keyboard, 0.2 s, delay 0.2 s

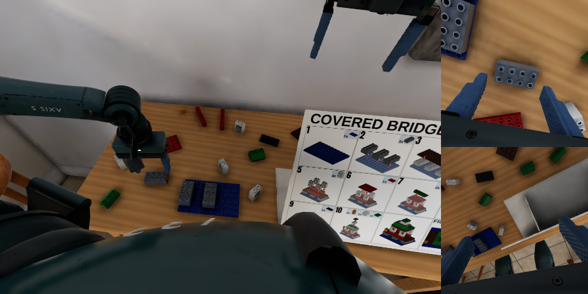R 230 167 346, 0 100 1, 93 1 -37, 110. L -183 450 300, 0 100 0, -100 0 -1, 69. Base. Head 22 50. Camera 513, 0 77 64, 100 0 0

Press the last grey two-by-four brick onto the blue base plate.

-
